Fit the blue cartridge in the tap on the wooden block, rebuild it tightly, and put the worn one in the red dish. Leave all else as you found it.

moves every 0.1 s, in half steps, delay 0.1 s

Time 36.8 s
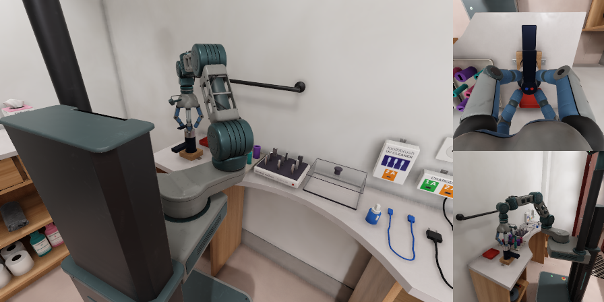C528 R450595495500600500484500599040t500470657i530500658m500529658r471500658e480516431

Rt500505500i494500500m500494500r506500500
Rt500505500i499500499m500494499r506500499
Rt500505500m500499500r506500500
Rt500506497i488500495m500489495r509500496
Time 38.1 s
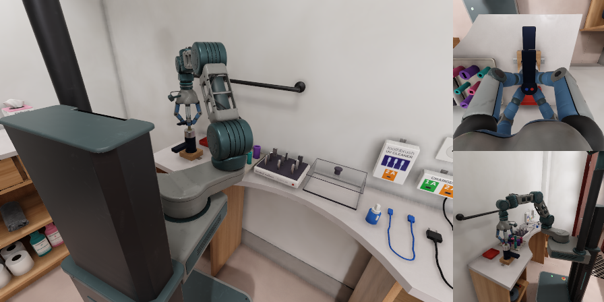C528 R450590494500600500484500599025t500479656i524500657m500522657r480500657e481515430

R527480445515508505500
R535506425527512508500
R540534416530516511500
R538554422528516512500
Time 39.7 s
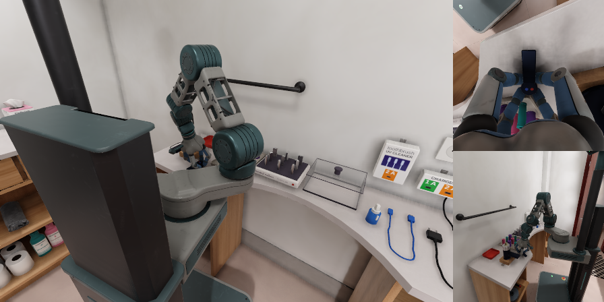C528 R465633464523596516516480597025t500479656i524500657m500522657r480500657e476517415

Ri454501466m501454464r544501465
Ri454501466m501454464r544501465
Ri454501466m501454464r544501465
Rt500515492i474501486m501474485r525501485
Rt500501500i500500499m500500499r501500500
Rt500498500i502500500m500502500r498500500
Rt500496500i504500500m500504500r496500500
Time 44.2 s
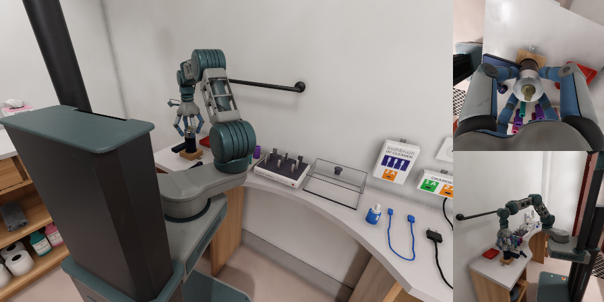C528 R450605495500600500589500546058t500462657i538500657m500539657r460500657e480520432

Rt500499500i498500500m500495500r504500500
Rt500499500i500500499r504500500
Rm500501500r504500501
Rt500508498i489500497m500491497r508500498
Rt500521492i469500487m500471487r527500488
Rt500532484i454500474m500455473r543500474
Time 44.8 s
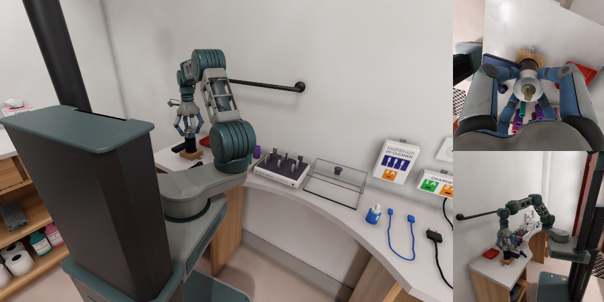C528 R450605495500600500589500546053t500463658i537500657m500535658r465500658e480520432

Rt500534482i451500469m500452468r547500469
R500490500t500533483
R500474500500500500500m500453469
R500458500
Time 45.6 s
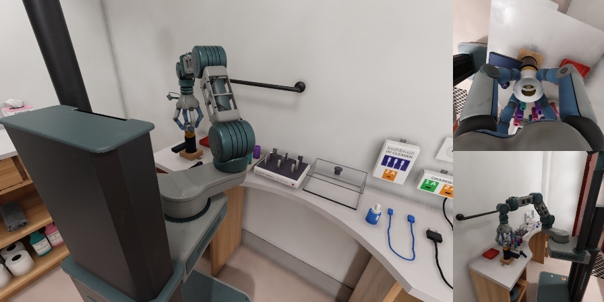C528 R450595495500600501589500546048t500466656i534500657m500533657r467500657e481517430

R469460533517514511500
R457494548525520516500e497508497
R447532557531526522500e497518495
R447564559529530523500
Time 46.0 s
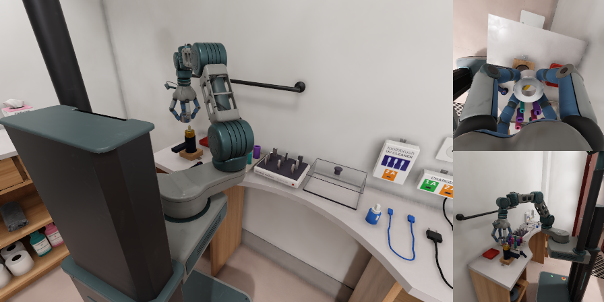C528 R444587501493599513593502536048t500466656i534500657m500533657r467500657e480516429

R453582553517532520500
R457592548497532510500
R462598543478532498500
R468604536467532490500
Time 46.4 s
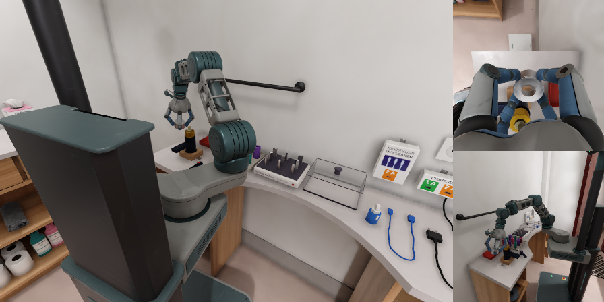C528 R434600512486595527598510517048t500466656i534500657m500533657r467500657e476523435

R477606527463528485500
R487596517470522487500
R491582510484514491500
R498558501495508496500e483538522
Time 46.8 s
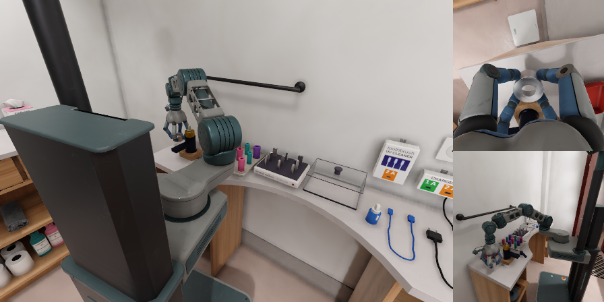C528 R428622518497600504600503494048t500466656i534500657m500533657r467500657e462538456

R500536500e499526504
R502520501e502512501
R500508500
Rt500532484i452501468m499453469r545501470
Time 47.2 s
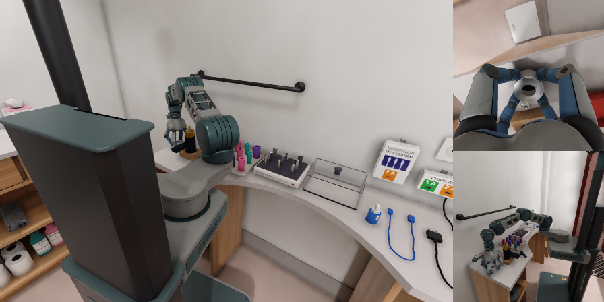C528 R428634519500600500599500488048t500466656i534500657m500533657r467500657e459545459

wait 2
Rt500517494i473501488m499473488r526501489
Rt500500499i500500501m500501500r500500501
Rt500498500i502500500m500502500r498500500
Rt500496500i504500500m500504500r496500500
Rt500493500i507500499m500508500r492500499
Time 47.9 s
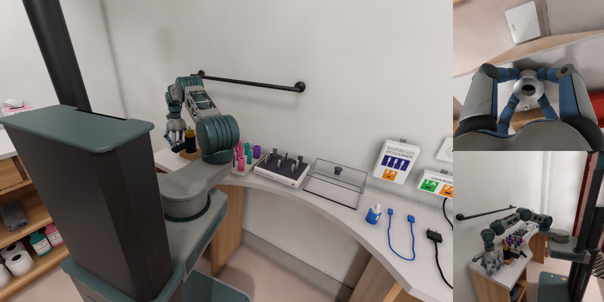C528 R428634519500600500599500488051t500464657i535500658m500534657r465500657e459544459

Rt500492501i508500500m500509500r491500500
Rt500495500i506500500m500506500r494500500
Ri502500500
R500488500
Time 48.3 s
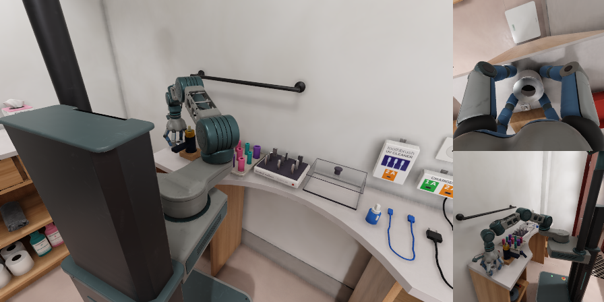C528 R428634519500600500599500488067t500457657i542500657m500542657r458500657e459544459

R500468500t500501500
R500446500
R501430498502504501500
R504416495509510505500
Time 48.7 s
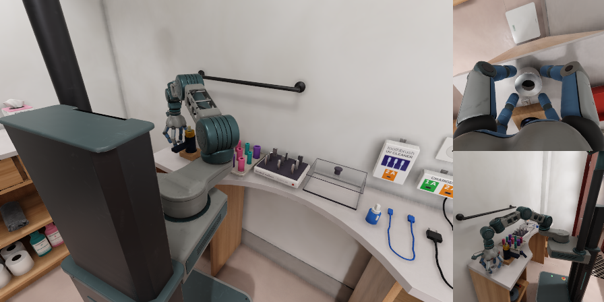C528 R428628519500600500599500488068t500457657i544500657m500543657r457500657e460541458

R509402490521520513500
R516392482530528519500e561432414
R524392470531532522500
R533400460520534518500
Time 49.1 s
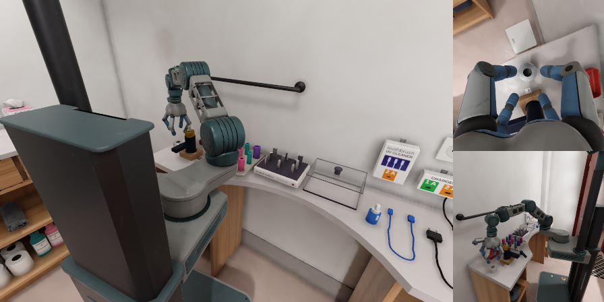C528 R429608517493599515596511476068t500457657i544500657m500543657r457500657e468529446

R544412451501536511500
R555438441483536501500
R564468432467536492500
R562504433462532487500
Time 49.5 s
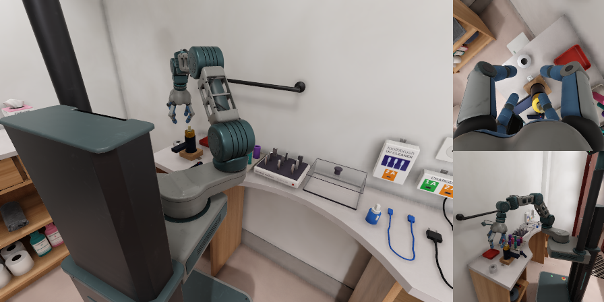C528 R438589507490597522586520452068t500457657i544500657m500543657r457500657e479517430

R550544446466526488500
R532568464478518491500
R517568484489508495500
R505552497496502499500
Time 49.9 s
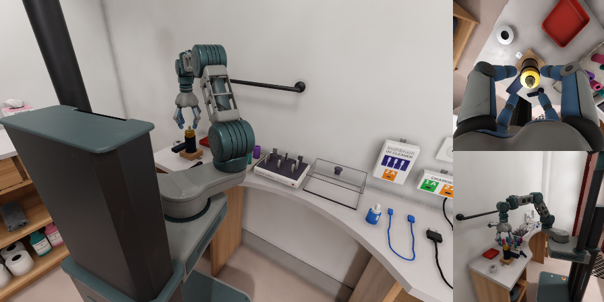C528 R449596495499600502575502434068t500457657i544500657m500543657r457500657e481517430

R500536500
R500522500
hold
hold
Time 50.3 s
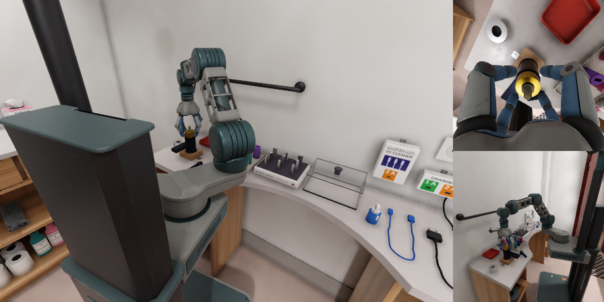C528 R450604495500600500574500433068t500457657i544500657m500543657r457500657e480519432

hold
Rt500504500i496500500m500496500r504500500
hold
Ri496500500m500496500r504500500
Rt500504500i496500500m500496500r504500500
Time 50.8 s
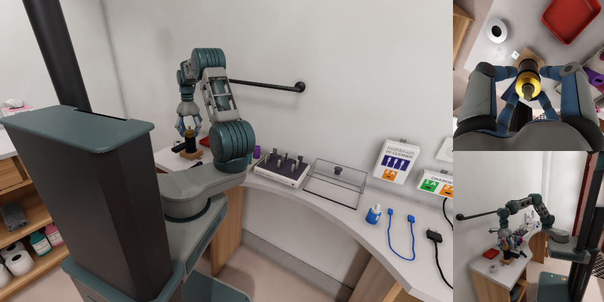C528 R450604495500600500574500433065t500459657i542500657m500542657r458500657e480519432

Ri496500500m500496500r504500500
Rt500504500i496500500m500496500r504500500
Rt500504500i496500500m500496500r504500500
Ri496500500m500496500r504500500
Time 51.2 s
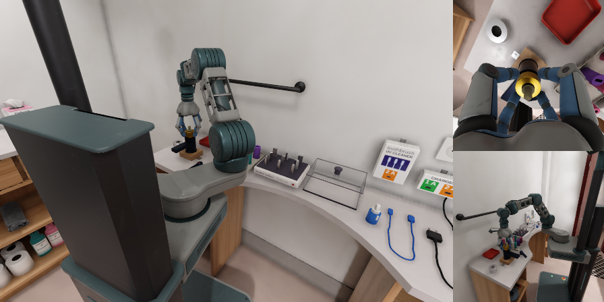C528 R450604495500600500574500433055t500463657i537500657m500537657r463500657e480519432

Rt500504500i496500500m500496500r504500500
Ri496500500m500496500r504500500
Rt500499500i496500500m500496500r504500500
Rt500499500i501500500m500501500r499500500
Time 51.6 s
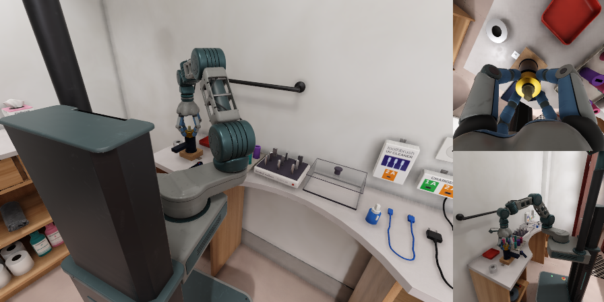C528 R450604495500600500574500433047t500467657i533500657m500533657r467500657e480519432

Rt500512496i482500493m500482493r518500493
Rt500525488i464500480m500464480r536500480
Rt500533482i453500468m500453468r547500468
Ri455500469
R500498500500498500500m500455469r545500469
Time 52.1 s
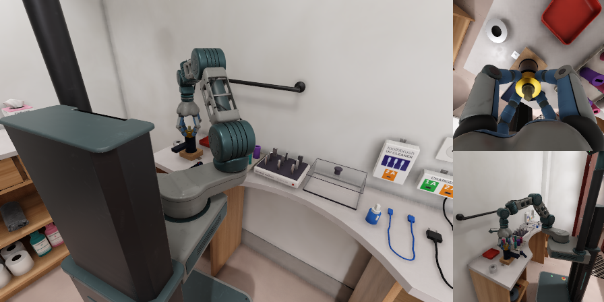C528 R450605495500600500574500433042t500469656i530500656m500530656r470500656e480519432

R500498500500492500500
R500498500500484500500
R500498500500476500500
R500498500500468500500e504508495
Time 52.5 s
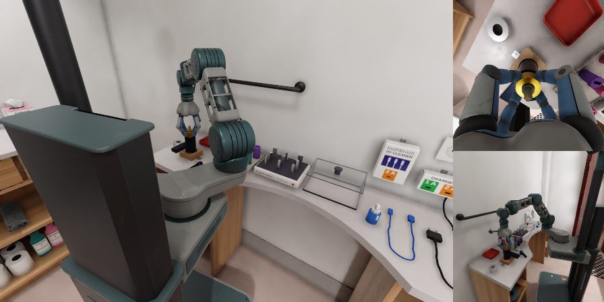C528 R450605495500600500578500438041t500470656i530500656m500530656r470500656e480519432

R500498500500460500500
R500498500500448500500
R500498500500436500500
R500498500502422501500
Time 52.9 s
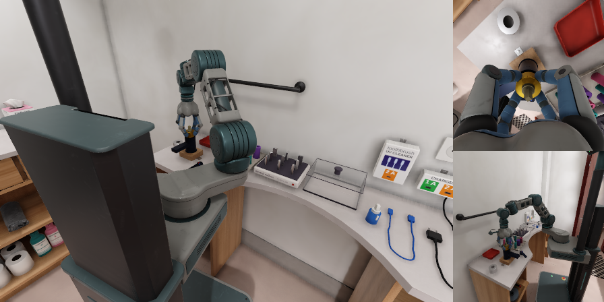C528 R450605495500600500593499463041t500470656i530500656m500530656r470500656e480520432

R500498500500408500500
R500498500500398500500
R500498500500396500500
R501498498500396500500
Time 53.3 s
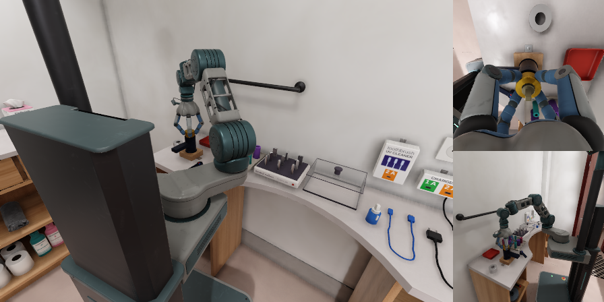C528 R450604495500600500596500527041t500470656i530500656m500530656r470500656e480520432

R500498500500396500500e502508499
R500498500500394500500
R501498498500394500500
R500498500498396499500
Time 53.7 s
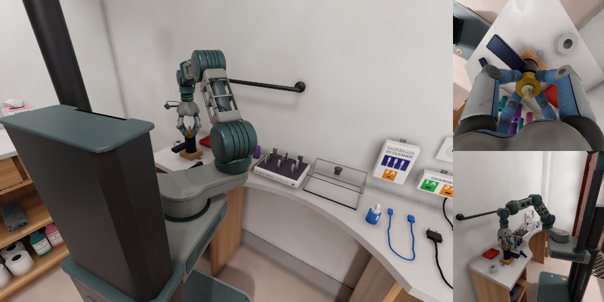C528 R450604495500600500558500581041t500470656i530500656m500530656r470500656e480520432

R502498501498396499500
R502498499500396500500
R502498499500396500500
R502498501500396500500e502508499
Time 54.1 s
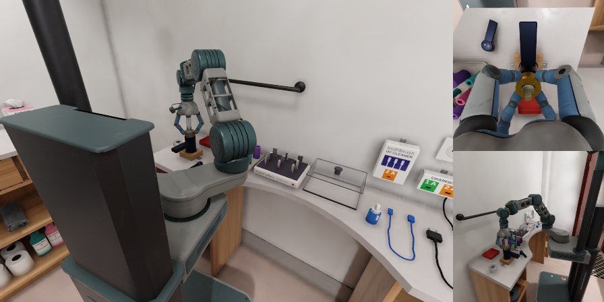C528 R450604495500600500475500597041t500470656i530500656m500530656r470500656e480520432

R500498500500396500500
R500498500500396500500
R500498500501396498500
R502498501501394498500
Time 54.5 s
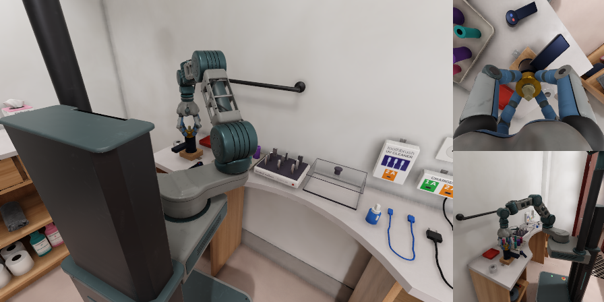C528 R450604495500600500415500552041t500470656i530500656m500530656r470500656e480521432

R502498501500394500500
R502498501500396500500
R502498501500396500500
R500498500501396498500e499506496
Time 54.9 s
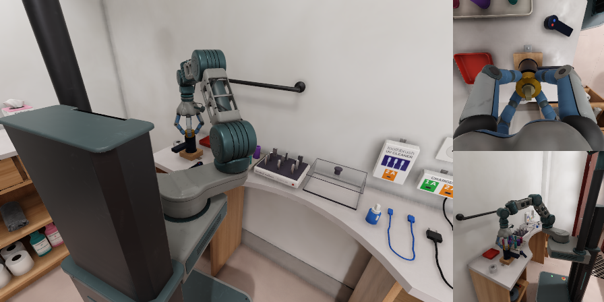C528 R450604495500600500403500477041t500470656i530500656m500530656r470500656e480520432

R500498500501396498500
R502498501500396500500
R502498501500396500500
R500498500502396501500
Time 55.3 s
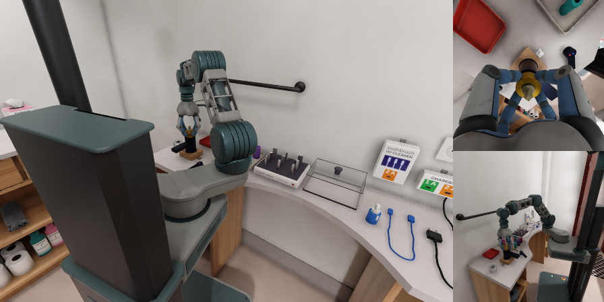C528 R450604495500600500438500422041t500470656i530500656m500530656r470500656e480521432

R500498500502396501500
R500498500500418500500
R500498500500458500500
hold
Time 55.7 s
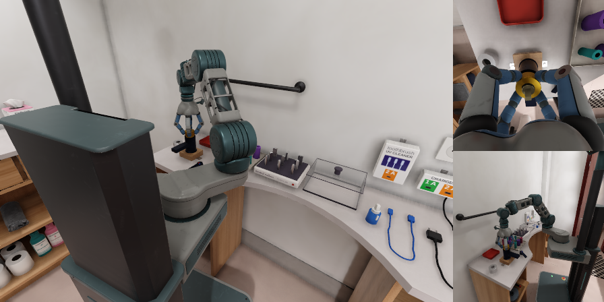C528 R450604495500600500514500401041t500470656i530500656m500530656r470500656e480520432

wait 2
Rt500530484i455501470r545501470
Ri455501470r545501470
Ri455501470r545501470
Ri455501470r545501470
Ri455501470r545501470
Ri455501470r545501470
Ri455501470r545501470
Rt500516493i475501488m500474487r525501488
R500498500500504500500t500501500i499500500m500501500r499500500
R500498500500506500500t500498500i502500500m500502500r498500500
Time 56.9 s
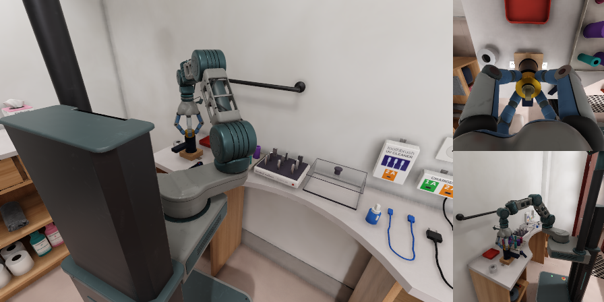C528 R450604495500600500519500402042t500470656i530500656m500530656r470500656e480520432

R500498500500508500500t500496500i504500500m500504500r496500500
R500498500500520500500e500504500
R500500500500542500500
R500500500500566500500i502500500m500502500r498500500
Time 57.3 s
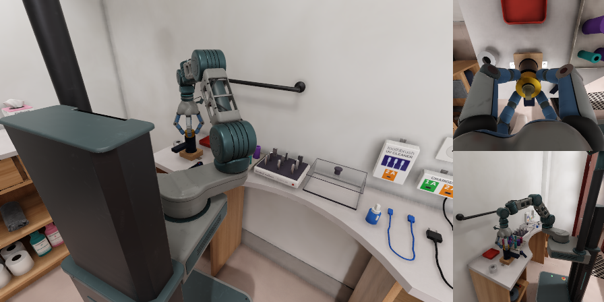C528 R450604495500600500513500401048t500466656i533500657m500533657r466500657e480520432

R500500500500588500500t500498501i503500501m500503501r498500501
R502500501500600500500t500498501r498500501e502504499
R502500499500604500500t500498501r498500501
R501500498500606500500i502500500m500502500
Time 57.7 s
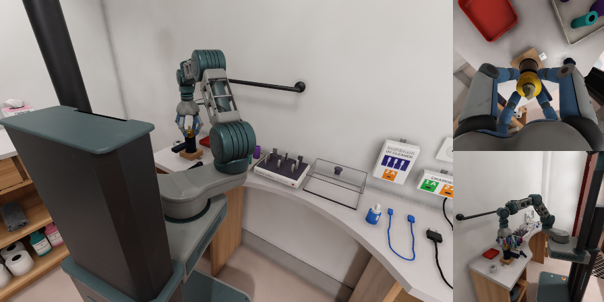C528 R450604495500600500452500412054t500464657i536500657m500536657r464500657e480520432

R498500499500606500500t500499500r499500500
R499500502500606500500
R500500500500606500500e500504500
R500500500500606500500
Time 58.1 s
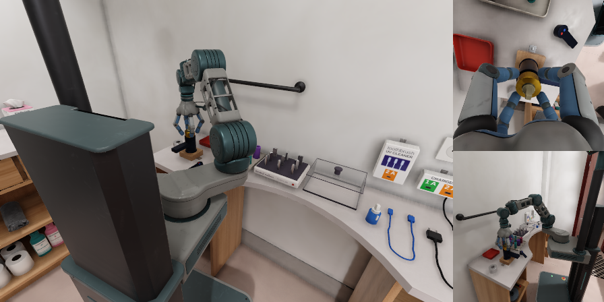C528 R450604495500600500404500471056t500463657i538500657m500538657r463500658e480520432

R500500500500606500500
R500500500499606502500
R500500500499604502500
R500498500500604500500
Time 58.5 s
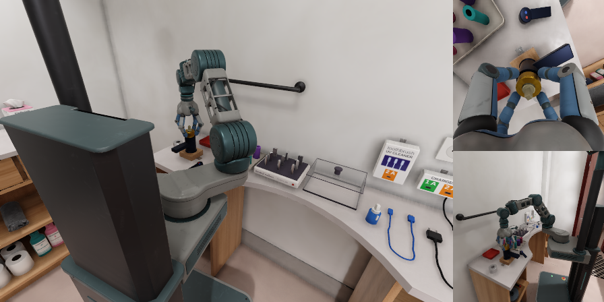C528 R450604495500600500412500548057t500462657i538500657m500538657r462500658e480520432

R500500500500606500500e500502500
R500500500500606500500
R502500499500606500500
R500500500500606500500
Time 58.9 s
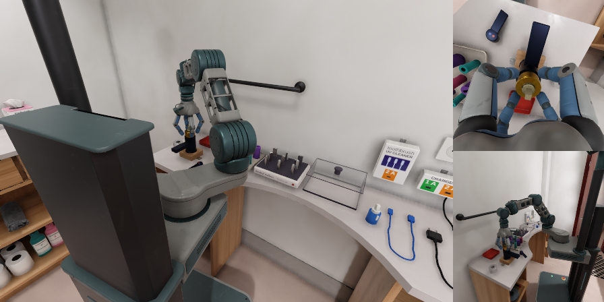C528 R450604495500600500471500596057t500462657i538500657m500538657r462500658e480520432

R500500500499606502500e504504499
R500500500499606502500
R502500499500604500500
R500500500500604500500
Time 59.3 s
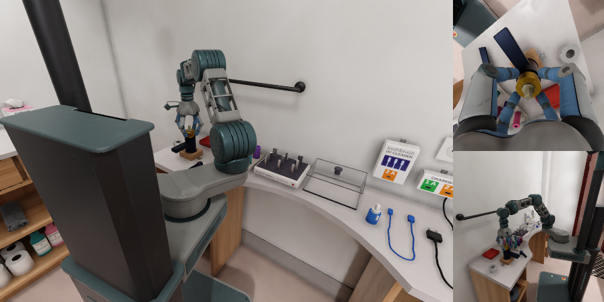C528 R450604495500600500547500588057t500462657i538500657m500538657r462500658e480520432

R500500500500606500500
R500500500500606500500e500502500
R498500499500606500500
R500500500500582500500
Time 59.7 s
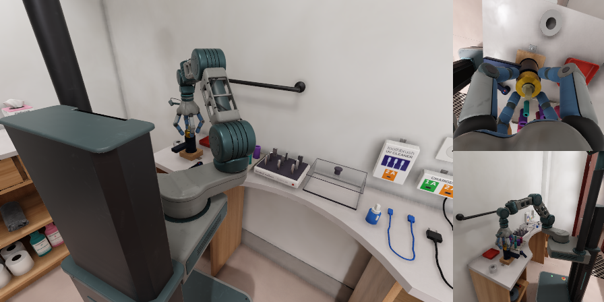C528 R450604495500600500595500530057t500462657i538500657m500538657r462500658e480519432

R502500501500540500500
R500500500
hold
R498498499500500500500
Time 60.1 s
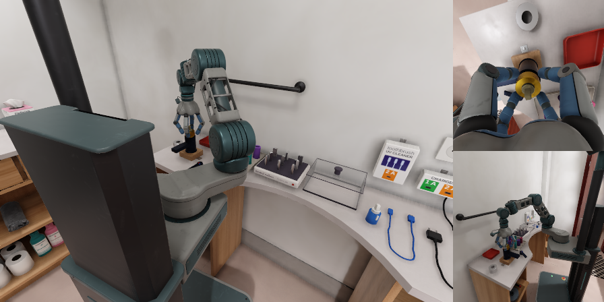C528 R450604495500600500600500493057t500462657i538500657m500538657r462500658e480519432

hold
R500500500
hold
hold
R502502501
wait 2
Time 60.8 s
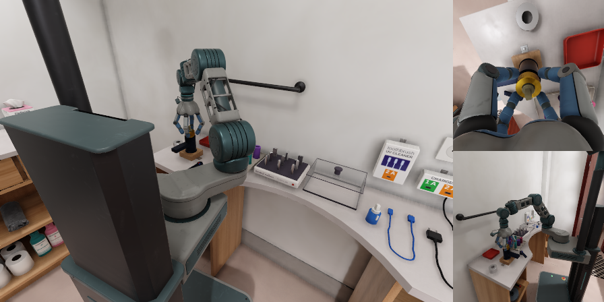C528 R450604495500600500600500493057t500462657i538500657m500538657r462500658e480519432

hold
R501500498500498500500t500504500i495500500m500495500r505500500
R500500500500496500500
R500500500500494500500r505500500
R500500500500488500500t500504500i495500500m500495500r505500500
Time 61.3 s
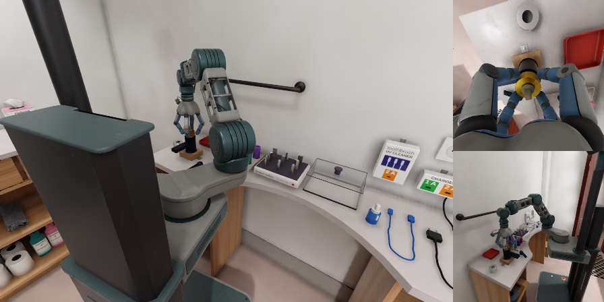C528 R450604495500600500600500494051t500465657i535500657m500535657r465500658e480519432

R500500500500468500500t500504500i496500500m500495500r505500500
R500500500500446500500t500499500i499500500r501500500
R500500500500422500500t500503499i495500498m500495498r506500498
R500500500500404500500t500510496i483500493m500484493r518500493e501504498
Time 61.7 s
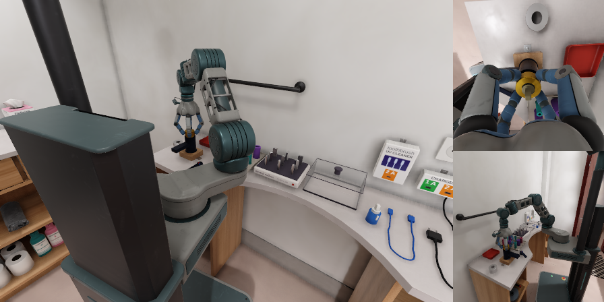C528 R450604495500600500599500517046t500467657i533500658m500532658r468500658e480519432

R500500500500396500500t500518492i472500487m500474487r528500486
R500498500500394500500t500520491i470500485m500471485r530500484
R500498500500394500500t500519492m500472486r529500485
R500498500500394500500
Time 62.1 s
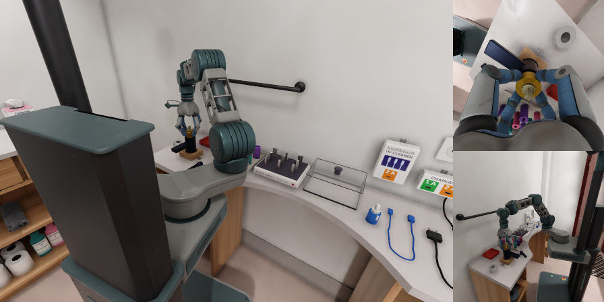C528 R450604495500600500562500579042t500469656i531500657m500530657r470500657e480520432

R501498498500394500500e503508497
R501498498500394500500
R501498498500394500500
R501498498498394499500
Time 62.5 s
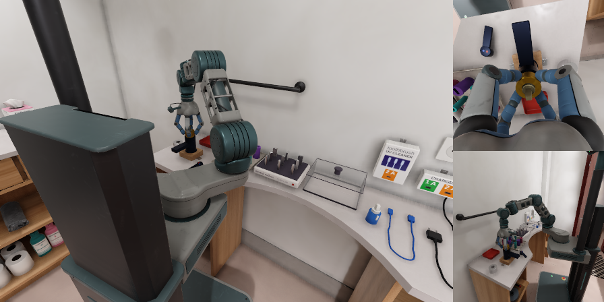C528 R450604495500600501488499599042t500469656i531500657m500530657r470500657e480521432

R501498498500394500500
R501498498500394500500
R501498498500394500500
R501498498501394498500
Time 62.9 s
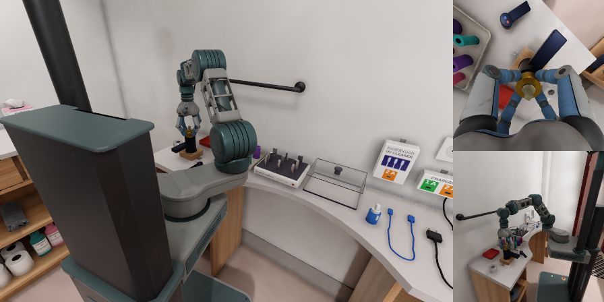C528 R450604495500600500421499562042t500469656i531500657m500530657r470500657e480520432

R501498498501394498500e499506498
R501498498500396500500
R502498499500396500500
R502498499501394498500
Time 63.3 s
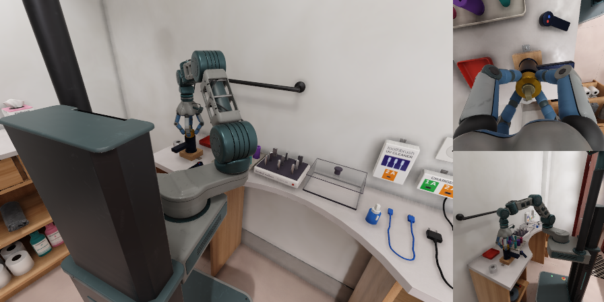C528 R450604495500600500401500489042t500469656i531500657m500530657r470500657e480521432

R502498499501394498500
R502498499500394500500
R502498499500394500500
R502498499500394500500e502508499
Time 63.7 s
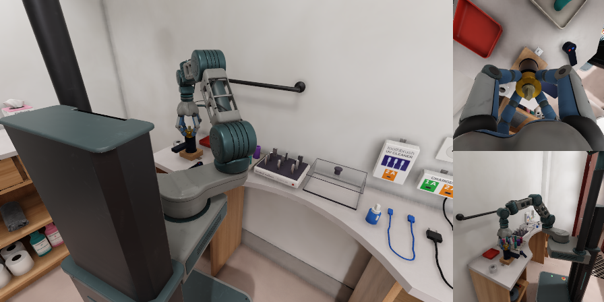C528 R449604495500600500438500422042t500469656i531500657m500530657r470500657e480520432

R502498501501394498500
R502498501500402500500
R502498501500438500500
hold
